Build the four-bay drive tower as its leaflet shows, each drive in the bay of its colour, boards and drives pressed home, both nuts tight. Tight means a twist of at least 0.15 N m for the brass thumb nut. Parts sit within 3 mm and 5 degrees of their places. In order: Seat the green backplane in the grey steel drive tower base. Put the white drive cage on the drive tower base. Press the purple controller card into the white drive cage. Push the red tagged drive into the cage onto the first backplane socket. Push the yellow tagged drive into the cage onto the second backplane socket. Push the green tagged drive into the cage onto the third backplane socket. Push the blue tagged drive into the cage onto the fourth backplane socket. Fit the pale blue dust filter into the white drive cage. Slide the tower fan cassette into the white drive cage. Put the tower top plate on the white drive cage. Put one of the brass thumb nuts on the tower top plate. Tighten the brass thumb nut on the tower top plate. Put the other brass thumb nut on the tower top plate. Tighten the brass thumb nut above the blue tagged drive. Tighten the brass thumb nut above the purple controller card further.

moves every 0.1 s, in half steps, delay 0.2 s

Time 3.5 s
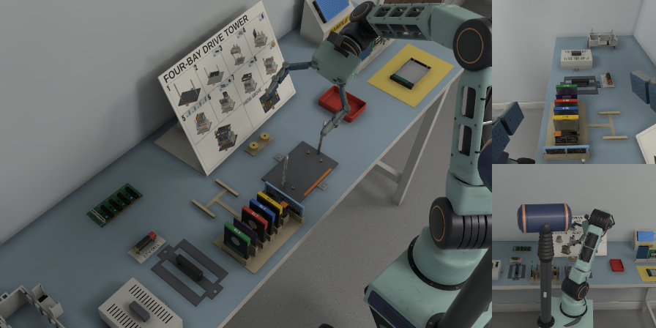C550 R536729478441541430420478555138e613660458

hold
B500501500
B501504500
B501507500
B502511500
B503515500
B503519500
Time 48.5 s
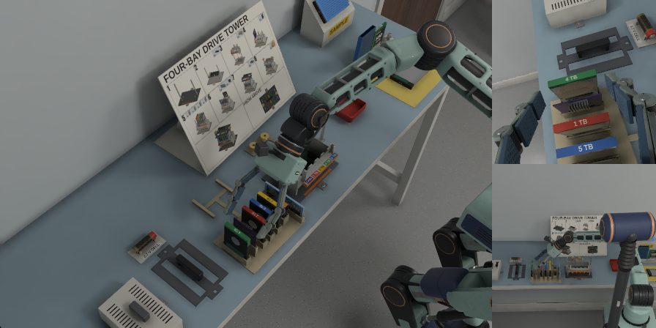C550 R512776439454571446424500564086e617715525

hold
hold
R500500500500500500460
R500500500500500500460
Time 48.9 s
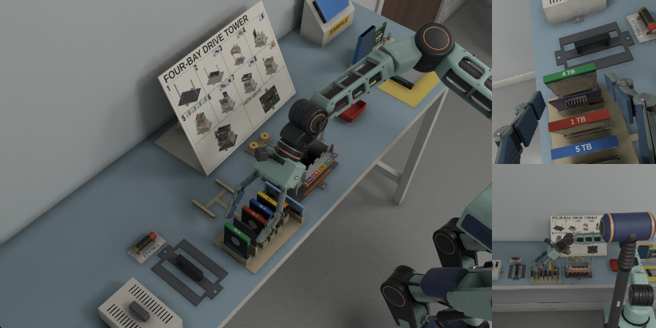C550 R512779439454571446424500564086e617716525

R500500500500500500460
R500500500500500500460
R500500500500500500490
R500500500500500500490
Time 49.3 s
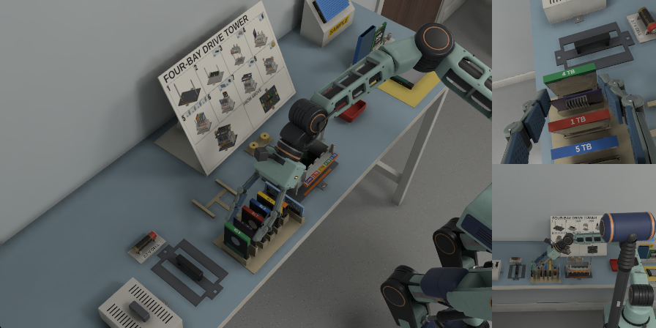C550 R512779439454571446424500564069e617716525

R500500500500500500490
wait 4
R500482500
R500460500
R500436500
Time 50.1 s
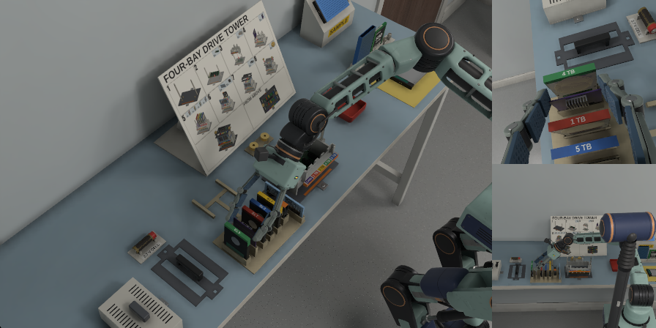C550 R512779439454571446423500564068e617716525

R500420500
R500406500
R503400503
R511404517
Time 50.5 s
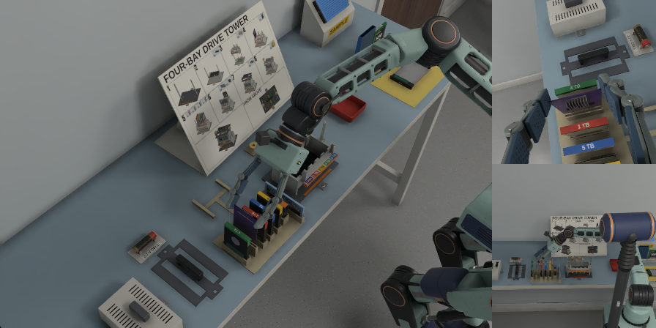C550 R512764440454571446424500565068e618711524

R521414535
R534442558
R546470577
R550490587
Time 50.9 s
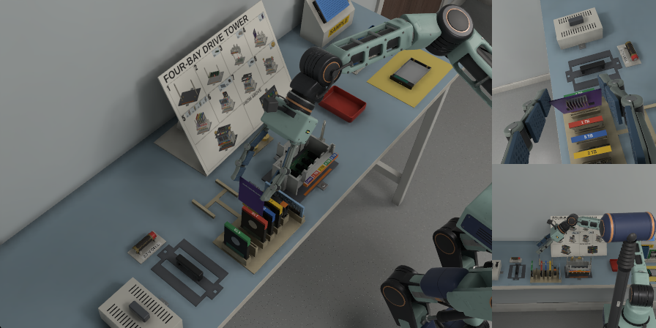C550 R515744445454571446424499565068e623703524

R551498589
R553502587
R553502587
R551502589
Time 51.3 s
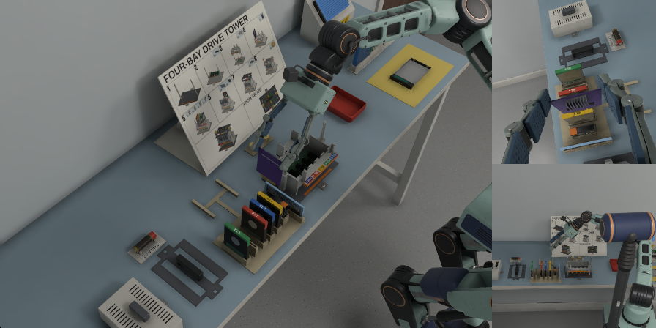C550 R526742464454570446424499565068e636702536

R549506586
R546526577
R537548564
R521568538
